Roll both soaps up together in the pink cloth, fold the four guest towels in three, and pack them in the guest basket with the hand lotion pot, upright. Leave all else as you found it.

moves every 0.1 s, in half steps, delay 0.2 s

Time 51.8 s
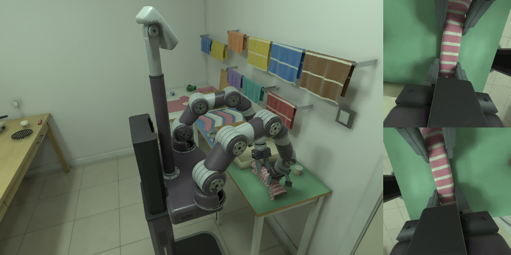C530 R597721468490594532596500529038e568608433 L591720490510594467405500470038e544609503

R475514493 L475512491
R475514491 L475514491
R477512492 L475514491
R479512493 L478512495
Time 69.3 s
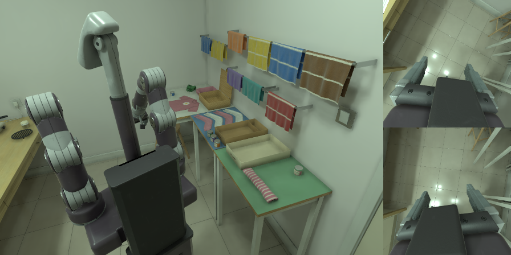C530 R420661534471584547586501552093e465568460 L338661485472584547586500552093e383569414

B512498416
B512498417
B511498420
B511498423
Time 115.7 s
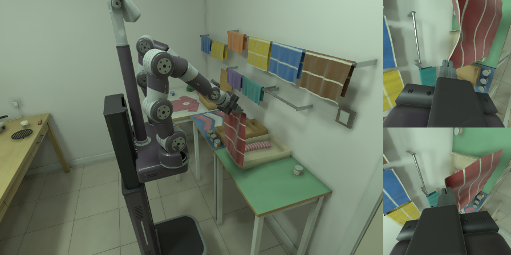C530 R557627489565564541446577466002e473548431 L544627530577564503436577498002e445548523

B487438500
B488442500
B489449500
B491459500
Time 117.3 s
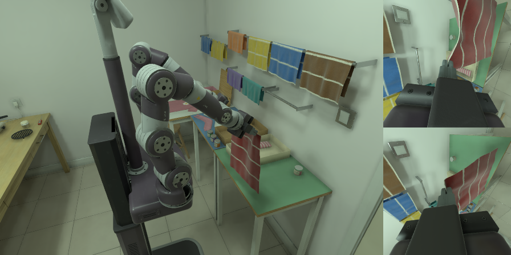C530 R561627445565564541446577466002e477548391 L548627487577564503436577497002e449548483

hold
hold
R498514499 L498512499
R496530500499500502500 L496528500501500503500
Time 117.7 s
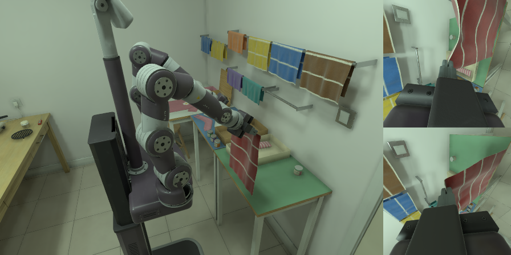C530 R561627445565564541446577466002e477548391 L548627487577564503436577497002e449548483

R494548499497498503500 L494548499500500504500
R495560498496498505500e539502526 L494560499499500506500
R495566498498500505500 L494566499499500506500
R495568498498500505500 L496566500499500506500
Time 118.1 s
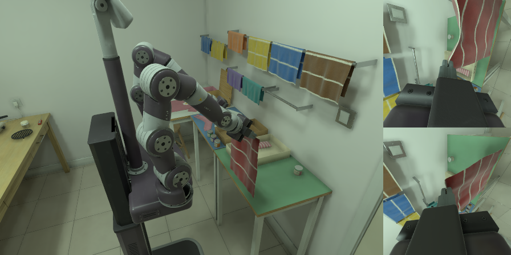C530 R560633445564565541445576464002e480549393 L547633487576565504435576497002e453548483

R495568498496498505500 L496568500499500506500
R496568498496498505500 L496566500499500508500
R496568498497500507500 L496566498499500508500
R498568499497500507500 L498566499501500507500
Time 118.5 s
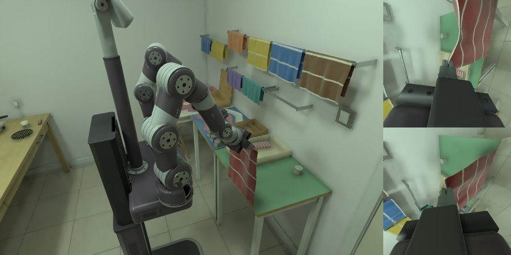C530 R559647445561569540443573462002e491551400 L547648487573569503431573497002e466551483

R500566500495500507500 L500566500501500507500
R502566501495500507500 L502566501499500506500
R505566502495500507500 L505566502499500508500
R510566502495502507500 L509566504500498509500
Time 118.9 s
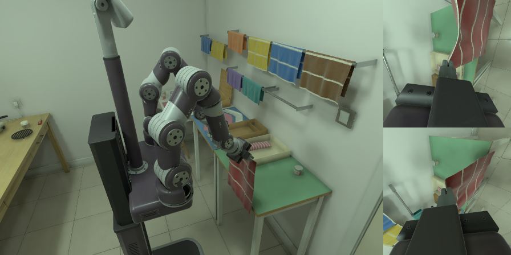C530 R559662445557573538439568460002e503556408 L547662487569573503427569497002e480556484

R514564504497502507500 L511564505500498509500
R515564505497502507500 L514562504500498509500
R519560506495502507500 L519560506500498509500
R525556507495502507500 L525558509499498508500
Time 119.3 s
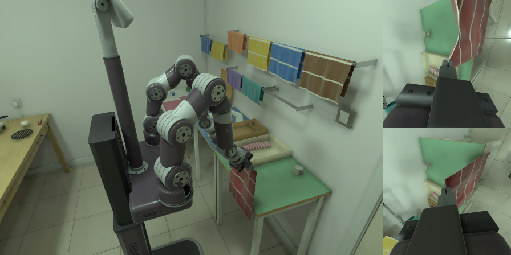C530 R562677446554577535435564458002e515565416 L549677487564577503423564496002e494565485

R533552510495502507500 L531552509499498508500
R539548511495502507500 L538546512500498509500
R543542512494504508500 L545542513500498509500
R546538514496504509500 L546540514499496508500
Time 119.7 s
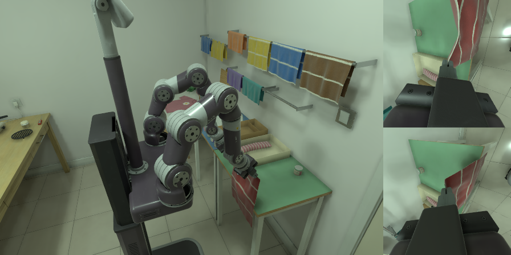C530 R569691448549581530431558457002e527578422 L556691490558582504419558495002e507578486

R548536515497504507500 L546538514499496508500
R548536515496502505500 L548536515499498508500
R550536515495502507500 L548536515500498509500
R550534515497504507500 L550534515500498509500
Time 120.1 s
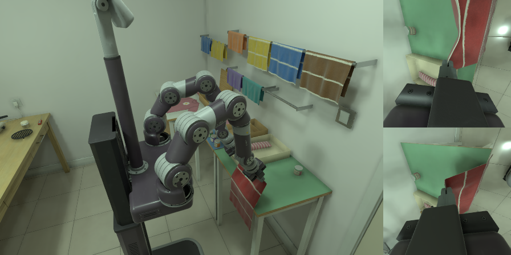C530 R578699451545585527427553457002e532584424 L565699492553585504415553493002e513584488

R551534514497504507500 L551534514499496508500
R550534515495502507500 L551534514499496508500
R550532515495502507500 L550534515499498508500
R550532515497502507500 L550532515499498508500
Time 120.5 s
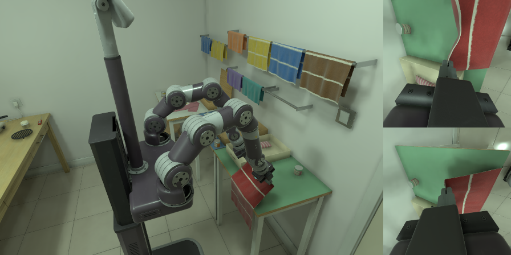C530 R589708454541588523423547457002e539593426 L576708496546588505412547491002e520594490

R552532516496502509500 L550532515499498508500
R552530516496502509500 L552530516499498508500
R554528517497502507500 L552530516499498508500
R552528516495502507500 L553528514499498508500
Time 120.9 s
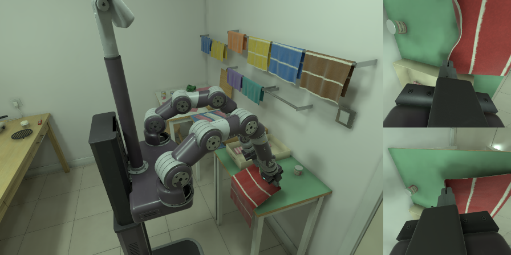C530 R600716457535592519420540456002e545605428 L587716499540592505409540489002e525605491

R548524515495502507500 L549524513499498508500
R543518512498502505500 L543518512499500506500
R531512509498502504500 L531512509500500504500
R519508506 L521508507
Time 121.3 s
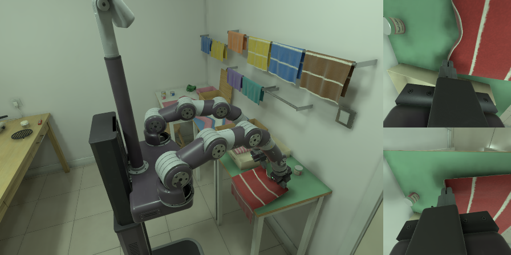C530 R612723461529595515416532456002e550623429 L600723503532595504406532487002e530623493

R510502502500500500500
R502498501500500500500 L502498501500500500500
hold
hold
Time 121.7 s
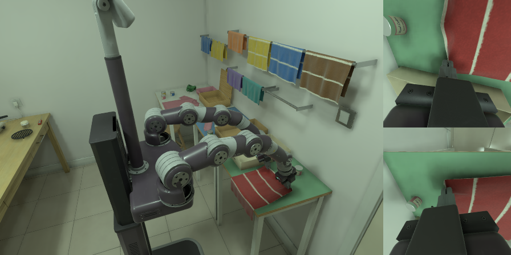C530 R616725462527595514415531457002e550628429 L604725504531595504406531487002e530629494

hold
L496498498
hold
R496496498
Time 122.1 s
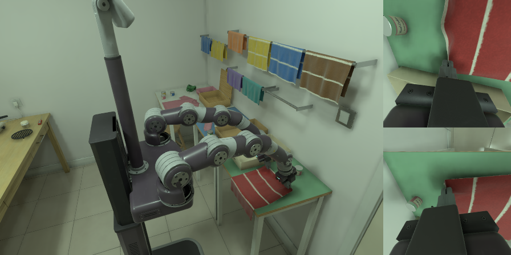C530 R617725463528595514415531457002e550628429 L604725504530595504406531487002e530629494

hold
hold
hold
hold
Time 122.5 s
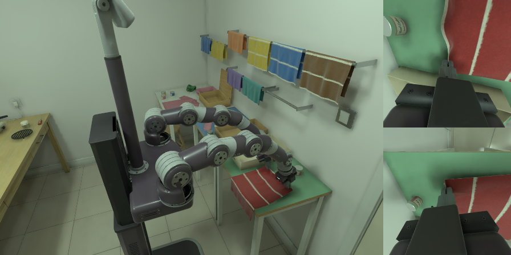C530 R616725463528595514415531457002e550628429 L604725504530595504406531487002e530629494

hold
hold
R496498498500500500510 L498498499500500500510
R499496497500500500506 L498496499500500500506
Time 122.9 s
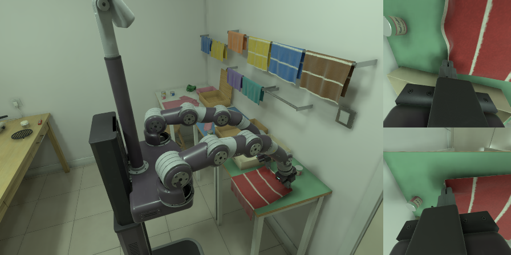C530 R616725463528595514415531457002e550628429 L604725504530595504406531487002e530629494

R499496497500500500506 L498496499500498500506
R499496497 L498494499
R501496498500500500504 L498494499500500500506
R500494500 L498494499
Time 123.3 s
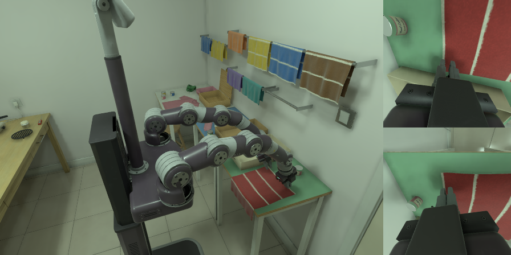C530 R617725462527595514415531457013e550628429 L604725504530595504406531486012e530629494

R498492499500502500510 L500494500500500500510
R500488500 L500488500
R500484500499500502509 L500482500500500500508
R500478500 L500476500499500502500
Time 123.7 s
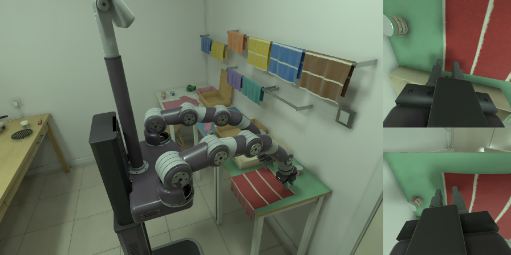C530 R617724462527595514415531457027e550628429 L604724504530595504406530486028e530629494

R498474499498500504504 L498474499500500504505
R493474497497504507500 L494474499499498508500
R484478493493508510500 L482476496499494513500
R462484488492510514500 L461482489500490515500
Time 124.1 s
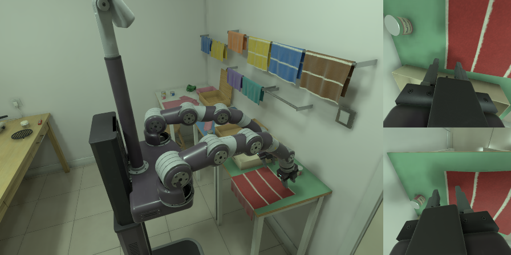C530 R617720462525596513414528457040e550625429 L605719504528596504405528486041e530626494

R440490482491514516500 L440488482499488517500
R435500480492514518500 L434496482496488520500
R441508481493512521500 L439506484495488522500
R451520483493510521500 L449520486493490521500
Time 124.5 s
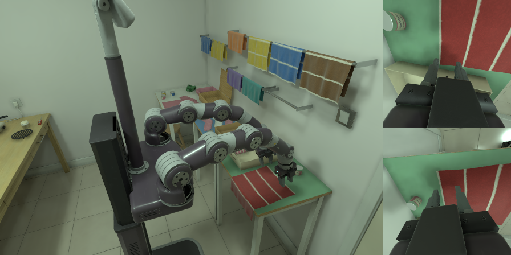C530 R611717460518598506409519462040e549620430 L598717503519598505404519480041e530620492

R458528486495508517500 L459528489495492517500
R469526491496506514500 L468526493496494514500
R477518492498504510500 L476518494496496509500
R487510494 L486508496498498505500
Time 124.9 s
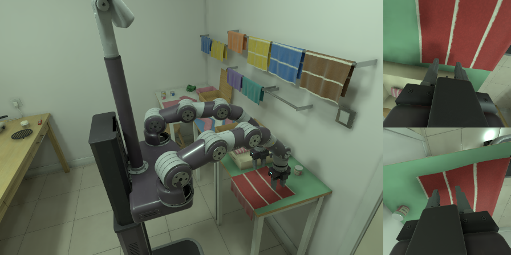C530 R600721457505600501405505469040e549620431 L587720500505600501404505472041e530620492

hold
hold
hold
hold
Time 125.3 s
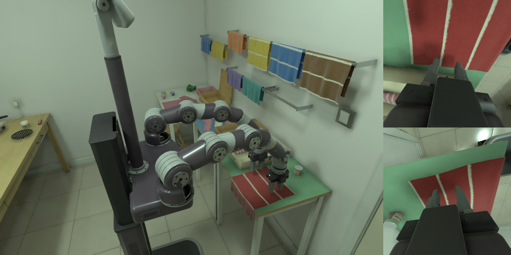C530 R598724456500600500404500471040e549622431 L584723499500600500405500470041e530622492

hold
hold
L496496500
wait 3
R496504500 L496506498
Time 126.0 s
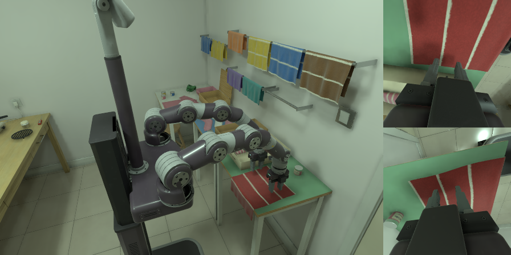C530 R598724456500600500404500471040e549622431 L584723499500600500405500470041e530622492

R493512501 L496512500
R492520503 L495520502
R492524503 L495524502
R493522501 L495522502
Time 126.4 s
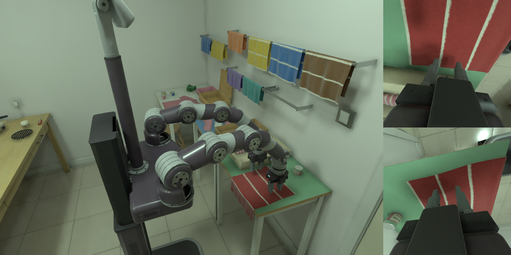C530 R597725456500600500404500471040e549623431 L584725499500600500405500470041e530623492

R496518500 L497516501
R496512500 L497512501
R497510501 L496510498
R498508499 L498508499
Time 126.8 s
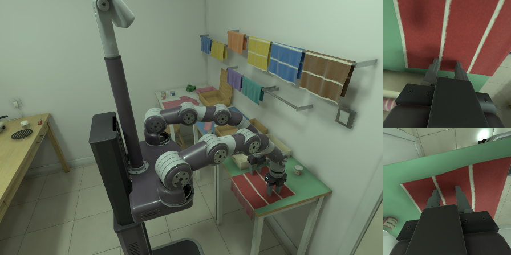C530 R596730457500600500404500471040e549627431 L583730500500600500405500470041e530627493

R498504499 L498504499
hold
L498500499
hold
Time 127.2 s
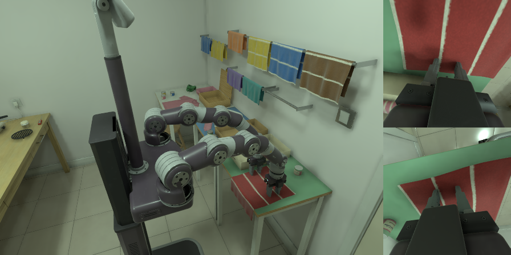C530 R596732457500600500404500471040e549629431 L583731500500600500405500470041e530629493

hold
R498500499
R498502499 L498502499
R498504499
R498504499
hold
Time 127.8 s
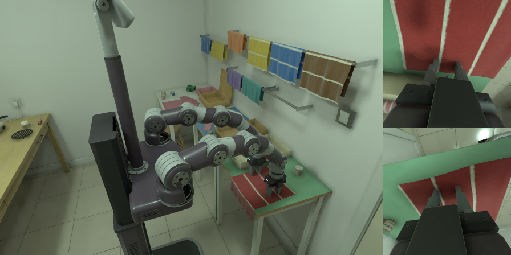C530 R596732457500600500404500471040e549630431 L583731500500600500405500470041e530630493

hold
R498504499500500500496 L496502498500500500496
hold
hold
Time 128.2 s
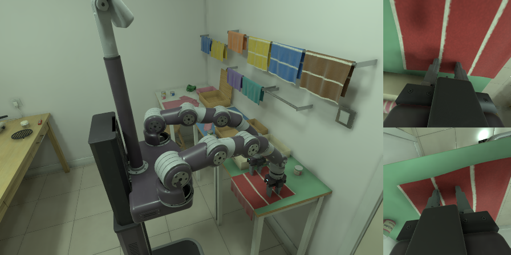C530 R596732457500600500404500471040e549631431 L583731500500600500405500470041e530630493

L498504499
R499502497
hold
L498502499
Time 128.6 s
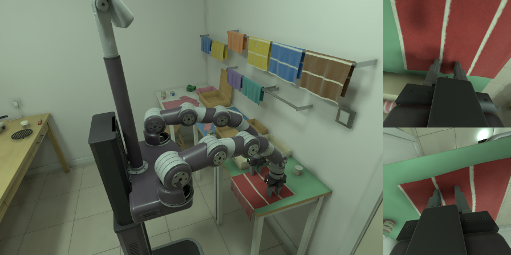C530 R596732457500600500404500471037e549631431 L583731500500600500405500470037e530630492

hold
R498504499500500500495 L498502499500500500495
hold
R498502499
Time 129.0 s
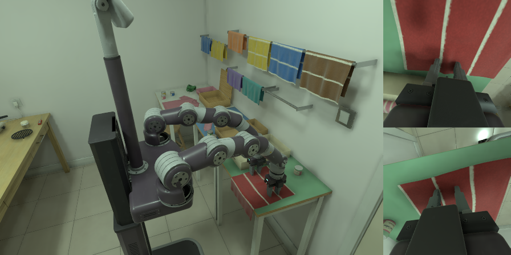C530 R596732457500600500404500471036e549631431 L583731500500600500405500470036e530630492

hold
hold
hold
hold
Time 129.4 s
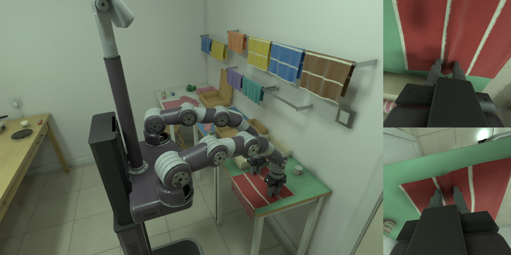C530 R596732457499600500404499471032e549631431 L583731500500600501405500470032e530630492

hold
L496504498
R498504499
L496502498
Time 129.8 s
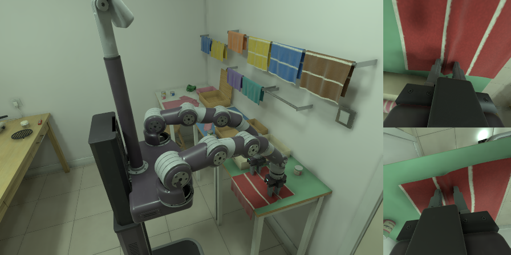C530 R596732457499600500404499471032e549631431 L583731500500600501405501470032e530630492

R498502499
hold
L496504500
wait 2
R498504499
hold
L498502499
R498502499
L496504498
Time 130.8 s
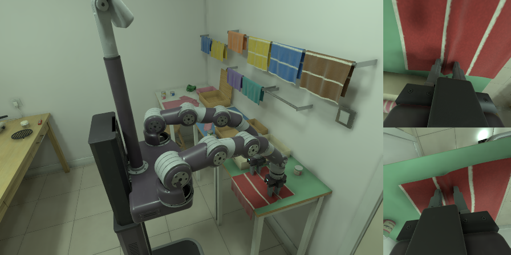C530 R596732457499600500404499471032e549631431 L583731500501600500404501470032e530629492

hold
hold
hold
R498504499
hold
R498502499
hold
hold
hold
R498504499
hold
R498502499
hold
hold
hold
R498504499
hold
R498502499
hold
hold
hold
R498504499
hold
hold
R498502499
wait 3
R498504499
R498504499501500498495 L496502500499500502495
R498502499
L498504499500500500497
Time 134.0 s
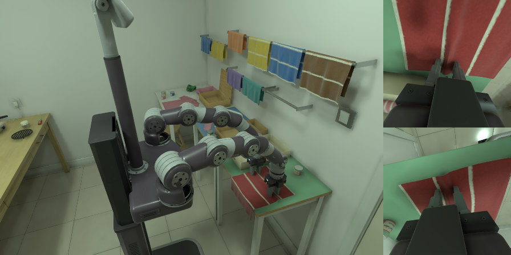C530 R596732457500600500404500471032e549631431 L583731500500600501405501470032e530630492

R498502499500500500497
hold
R498504499
R498504499500500500497 L498502499498500499496
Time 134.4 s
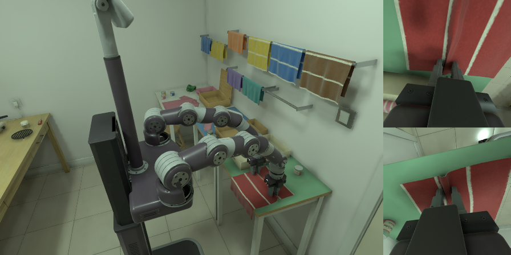C530 R596732457500600500404500471024e549630431 L583731500500600501405500470025e530630492

hold
hold
R498502499
R498502499501500498495 L496504498500500500495
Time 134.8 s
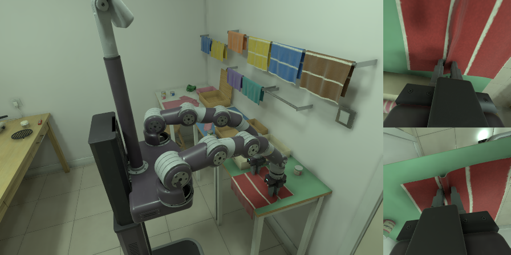C530 R596732457500600500404499471021e549631431 L583731500501600500405501470021e530630493

hold
R498502499500500500497
R498504499 L496502498499500502500
hold
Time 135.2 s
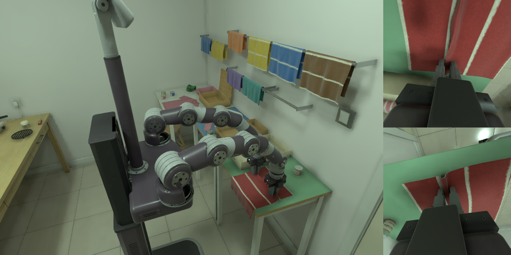C530 R596732457500600500404500471013e549630431 L583731500501600500404501470016e530629493

L498504499
R499502497
hold
R498502499500500500503
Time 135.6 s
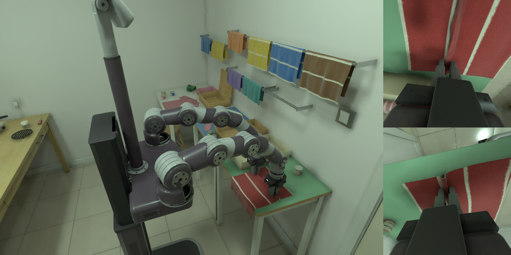C530 R596732457500600500404500471013e549631431 L583731500500600500404500470016e530630493

R498504499 L496502500
hold
R498504499500500500497
R498502499 L498504499
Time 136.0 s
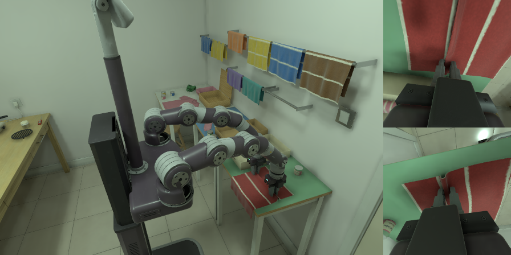C530 R596732457500600500404500471016e549631431 L583731500500600500404500470016e530630493

hold
hold
R498504499 L498502499
hold
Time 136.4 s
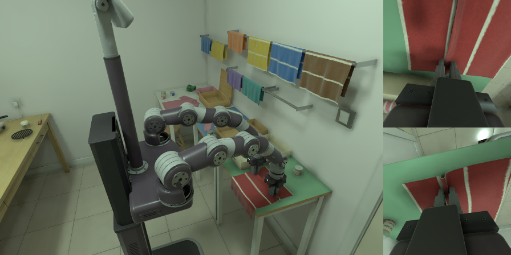C530 R596732457500600500404500471013e549631431 L583731500500600500405500470016e530630493

R498504499500500500503
R498502499
R496502498500500500497
hold
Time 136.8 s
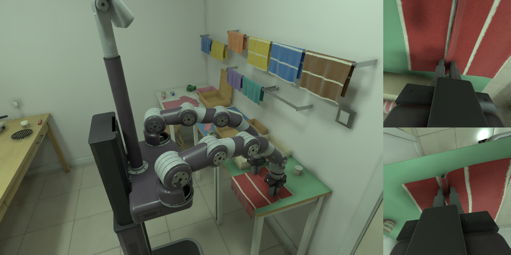C530 R596732457500600500404500471016e549631431 L583731500500600500405500470016e530630493

R498504499
R498504499500500500497 L496504498500500500495
hold
L498502499500500500497
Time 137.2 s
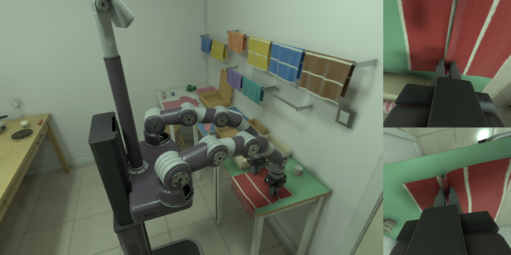C530 R596732457500600500404500471011e549631431 L583731500500600500405500470013e530630493

hold
R496502498500500500497 L496504500500500500497
hold
R498498499 L498498499500500500505
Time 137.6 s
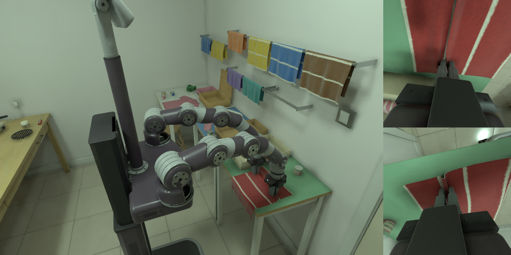C530 R596732457500600500404500471009e549631431 L584731500500600500404500470003e530630492

hold
R498498499500500500497
R498498499500500500506
hold
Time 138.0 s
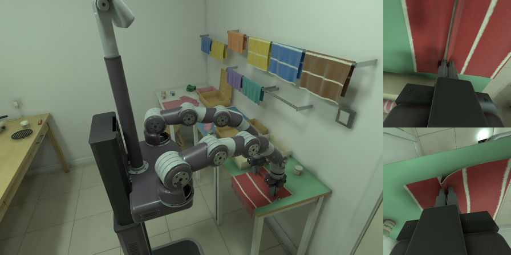C530 R596732457499600500404499471007e549630431 L584731500500600500404500470006e530629492

L498500499500500500497
hold
L497498501500500500505
hold
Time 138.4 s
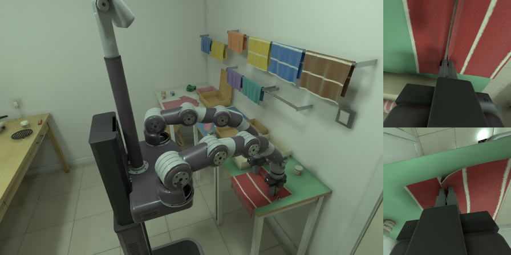C530 R596732457499600500404499471008e549631431 L584731500500600500404500470003e530629492

hold
hold
R498498499500500500504 L498500499500500500497
hold
hold
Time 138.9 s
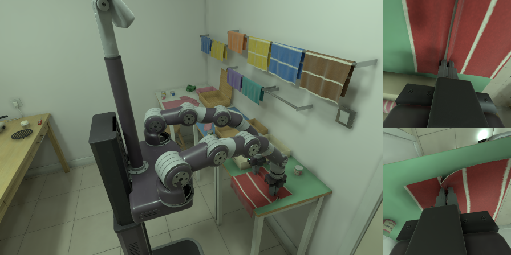C530 R596732457499600500404499471008e549631431 L584731500500600500404500470005e530629493

hold
hold
hold
L496498498500500500504
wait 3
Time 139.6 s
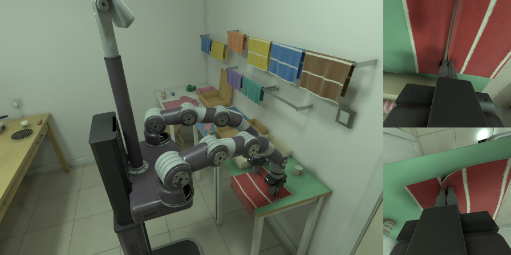C530 R596732457499600500404499471008e549631431 L584731500500600500404500470003e530629493

R496492498501500498500 L498496499
R496484498 L496490498
R498474499 L496478500
R496466498 L494468499
R495464498 L495464498
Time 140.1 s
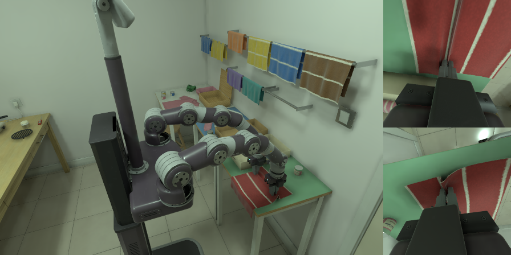C530 R596731457500600500404500471008e549628431 L584731499500600500404500470003e530628492

R495464498 L495464498
R495464498 L496464498
R495460498 L494460499
R491452496498496499500 L485454495500496500500
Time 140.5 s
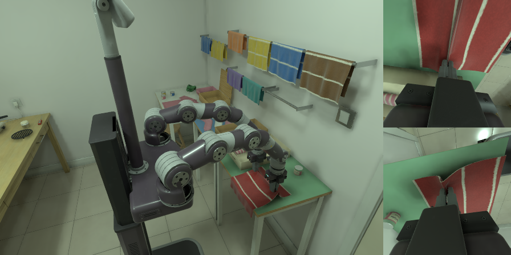C530 R596724457500600500404500471008e549621431 L583724499500600500404500470003e530621492

R487444494498494499500 L478444490498494499500
R484440491496490498500 L471440487496490498500
R484442491496488498500 L465442485496488500500
R484444491496486500500 L465444485496486500500
